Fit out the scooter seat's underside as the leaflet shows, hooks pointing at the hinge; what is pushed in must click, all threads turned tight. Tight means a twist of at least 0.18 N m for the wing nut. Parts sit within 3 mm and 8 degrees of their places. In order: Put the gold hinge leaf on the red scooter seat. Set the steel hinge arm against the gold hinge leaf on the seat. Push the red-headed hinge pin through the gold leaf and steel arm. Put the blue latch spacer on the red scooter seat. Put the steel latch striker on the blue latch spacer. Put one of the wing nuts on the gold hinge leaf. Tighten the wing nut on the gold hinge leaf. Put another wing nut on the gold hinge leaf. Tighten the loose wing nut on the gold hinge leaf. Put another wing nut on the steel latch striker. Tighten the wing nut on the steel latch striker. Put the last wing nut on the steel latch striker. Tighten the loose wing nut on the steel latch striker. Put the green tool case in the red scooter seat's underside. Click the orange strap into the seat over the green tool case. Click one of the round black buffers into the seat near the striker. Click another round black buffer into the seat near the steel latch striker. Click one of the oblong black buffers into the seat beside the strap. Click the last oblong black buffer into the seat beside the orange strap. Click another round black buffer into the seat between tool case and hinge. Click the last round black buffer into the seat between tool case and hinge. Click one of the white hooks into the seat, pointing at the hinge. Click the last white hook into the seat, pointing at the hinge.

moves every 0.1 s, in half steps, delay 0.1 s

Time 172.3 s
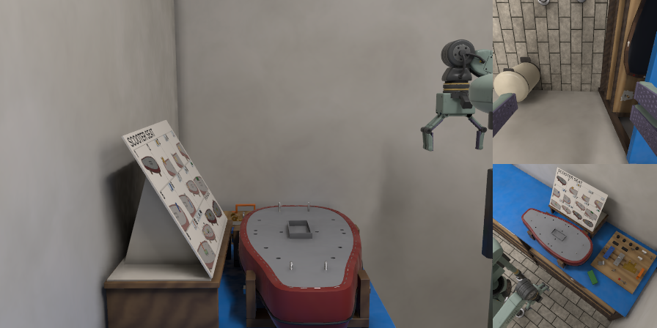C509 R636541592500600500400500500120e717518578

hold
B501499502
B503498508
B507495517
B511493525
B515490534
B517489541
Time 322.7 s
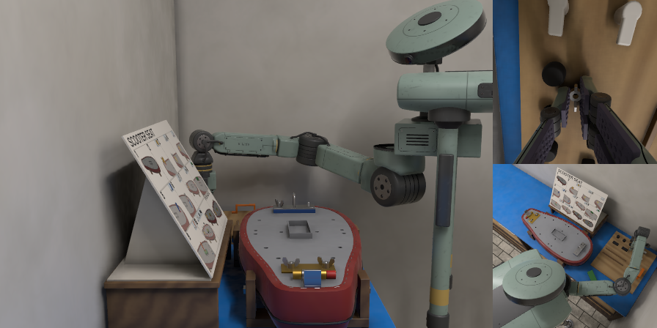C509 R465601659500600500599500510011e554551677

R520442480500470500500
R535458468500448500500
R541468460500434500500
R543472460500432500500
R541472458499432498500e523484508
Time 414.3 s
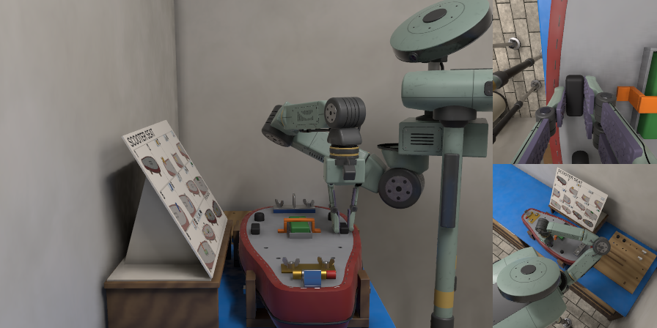C509 R555574537500600500400500503019e526527622

hold
hold
hold
hold
R500498500
R500496500
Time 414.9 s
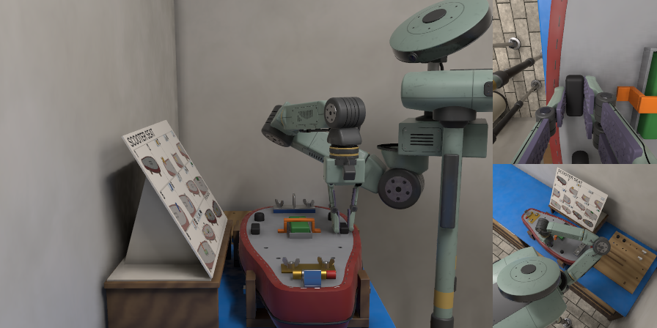C509 R555574537500600500400500503019e526527622

hold
hold
R500500500
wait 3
R500500500500500500512
hold
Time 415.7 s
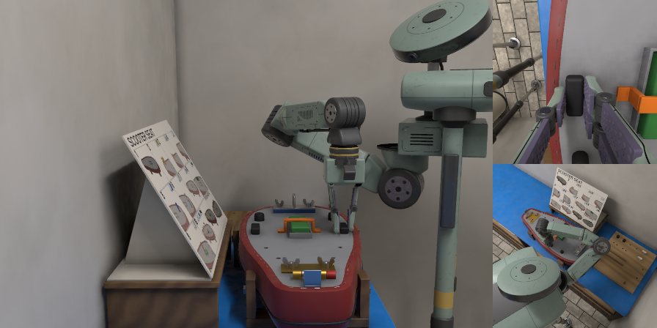C509 R555574537500600500400500503019e526526622

hold
hold
hold
hold
R499490502500500500504
R493466506
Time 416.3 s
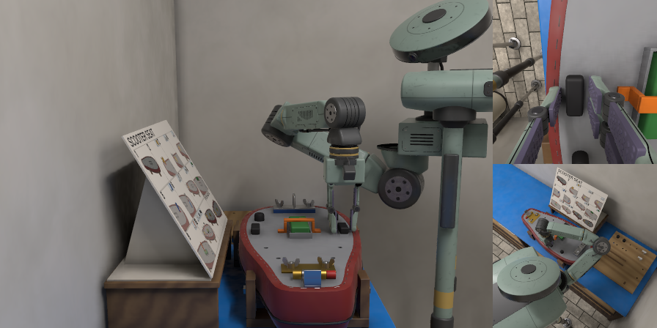C509 R555574537500600500400500503031e526526622

R480448520
R458450544
R437464566
R424480580
R422490581e524534576
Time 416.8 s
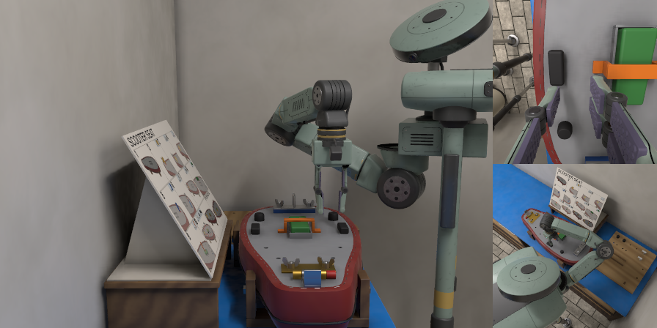C509 R547564545500600500400500503035e529528631

R424496580e538516575
R424496580502500501500e548502572
R424498580e553494567
R422498579e552492556
R422498581e552488548
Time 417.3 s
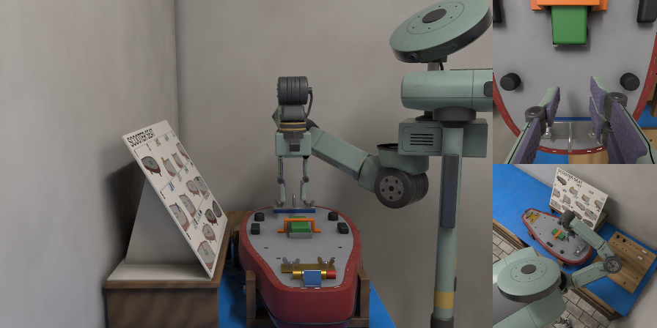C509 R527563566500600500400500503035e539532650

R424498580e539500539
R424502580e540492533
R424512578e534498528
R424524578e523512525
R427534575e508528521
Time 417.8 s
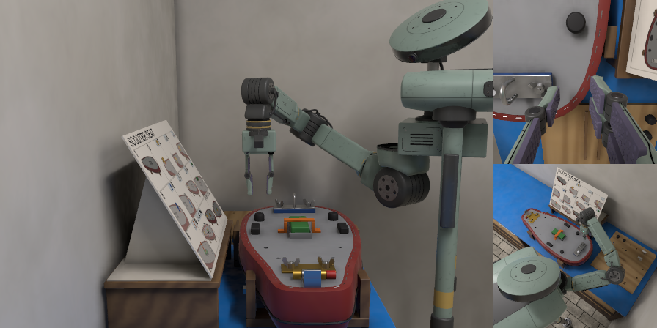C509 R507563587500600500400500503035e550531661

R427540575e515510517
R429538575e516502512
R427538575e506510509
R426540573
R428544573
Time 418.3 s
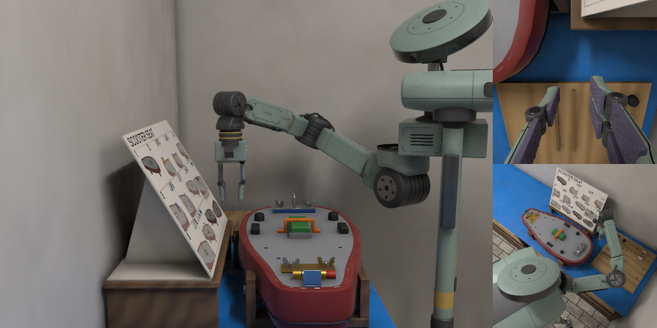C509 R489572606501600500400501503035e553535665

R430546570
R430548570
R428550571
R429550568
R433548565
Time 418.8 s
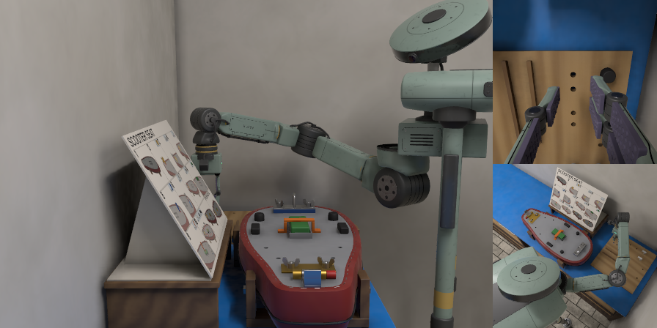C509 R471584625501600500400501503035e549542665

R444540554
R462528535
R481514515
hold
hold
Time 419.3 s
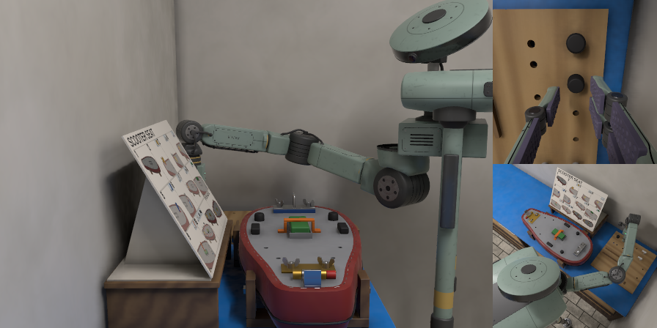C509 R459592638500600500400500503035e544547662

hold
R498514499
R498528499500498500500
R499536498
R499534498
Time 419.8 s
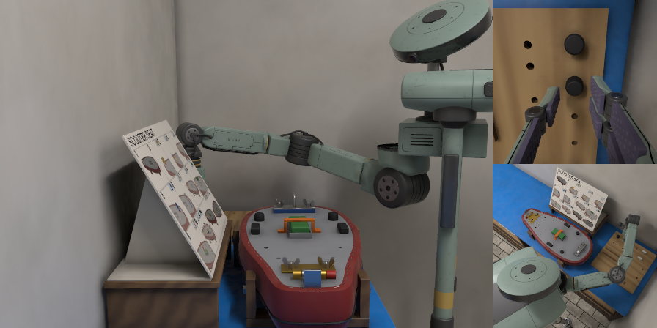C509 R458595637500600500400500503035e544549663

R500528500
R500522500
hold
hold
hold
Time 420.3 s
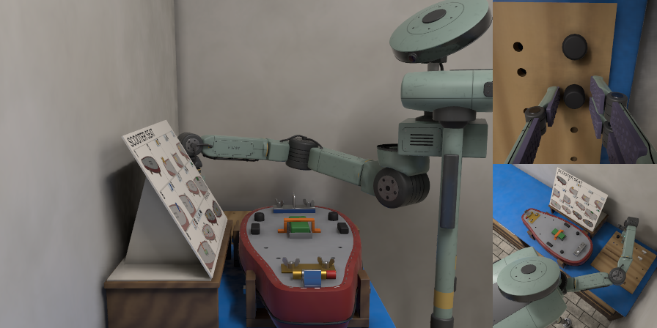C509 R458601637500600500400500502035e544552663

R500500500500500500475
hold
hold
hold
hold
hold
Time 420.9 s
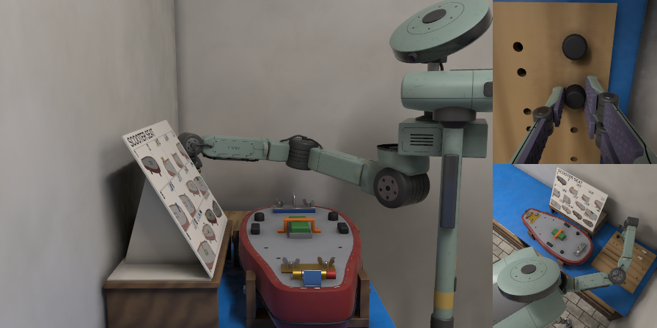C509 R458601637500600500400500502022e544552663

hold
hold
hold
hold
R508476498
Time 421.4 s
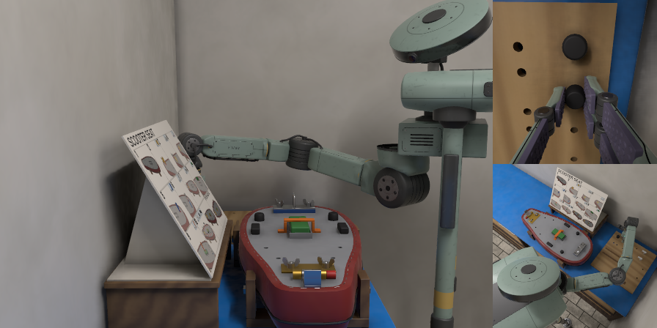C509 R458601637500600500400500502021e544552663

R520454490
R552448476
R580456458
R590458443
R583452430
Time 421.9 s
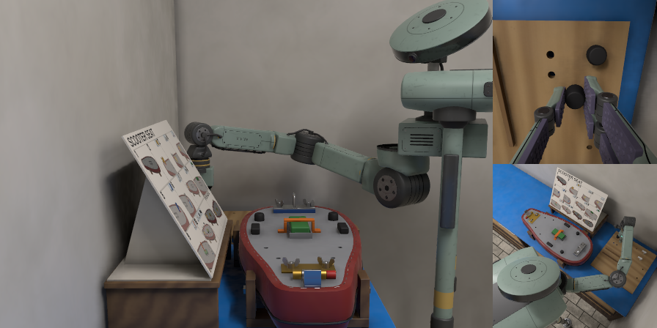C509 R468593632499600501400499502021e550547667

R573448423
R565444419
R558440416
R554440413499502498500
R547438411
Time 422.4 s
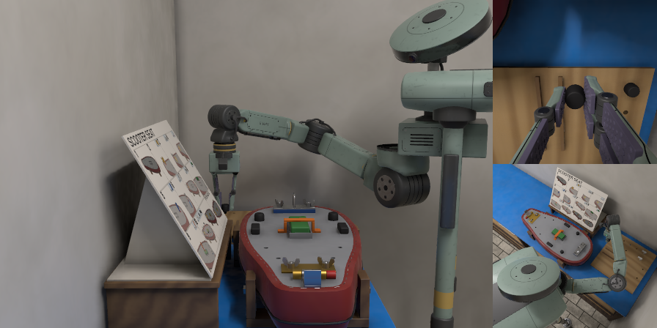C509 R486579613499600501400499502021e556538668

R543438406
R538450403
R536464395
R532474388
R530480387
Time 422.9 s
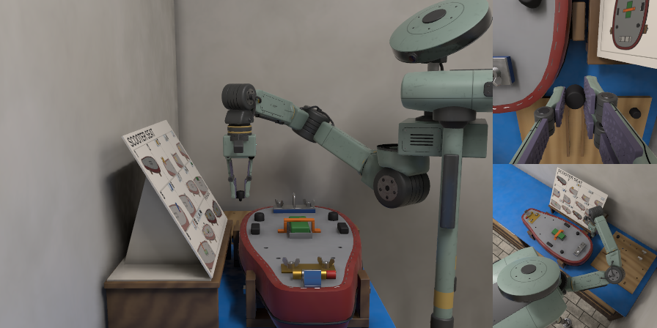C509 R497565589500600501400500503021e550527658

R526488386
R524494386e444498430
R521498383e434514422
R519502383498502501500
R517504384
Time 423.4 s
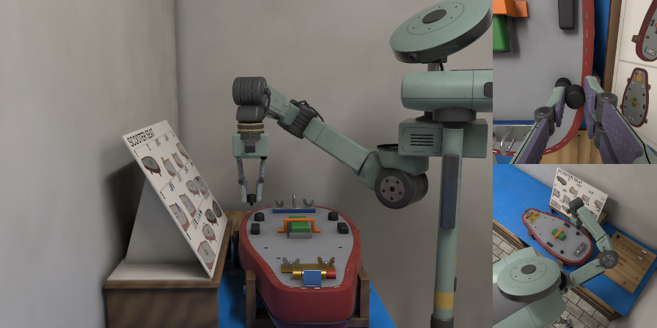C509 R504562560500600501400500503021e537524640

R515504384e450512406
R514508380e449522400
R512514383
R513520385
R514526391498500501500
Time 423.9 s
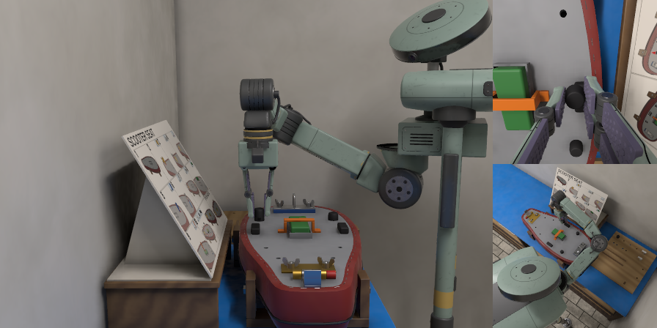C509 R508564530500600501400500504021e525525615

R510530413
R506530438
R502518470
R499508490
hold
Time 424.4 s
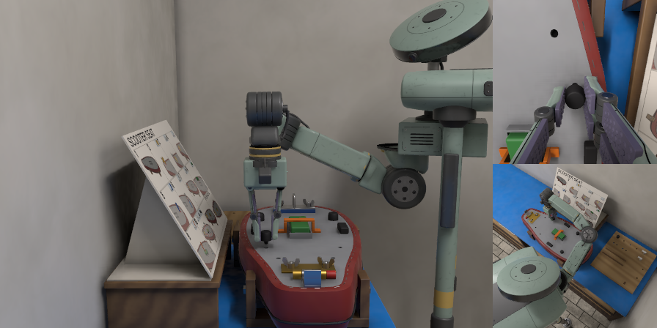C509 R511571510500600501400500504021e522527598

hold
hold
hold
R500502500
R501504498
R501506496
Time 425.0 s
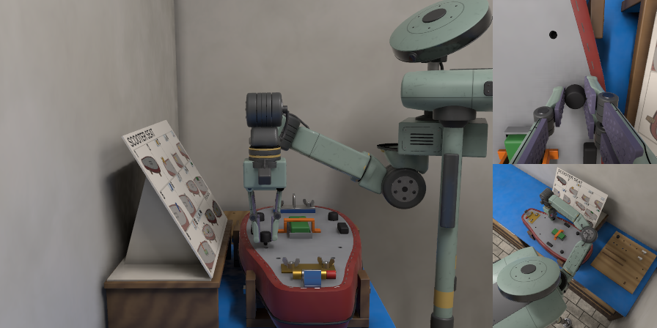C509 R510571510500600500400500504022e522527598

R501508498
R500510500
R500512500
R500512500
R500510500
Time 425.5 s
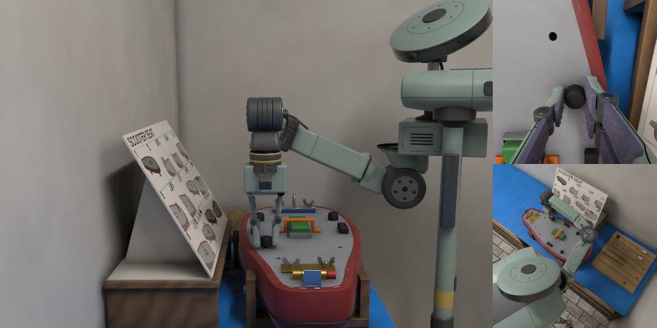C509 R511573509500600500400500504022e522528598

R500510500
R500510500
R500516500
R500520500
R500524500
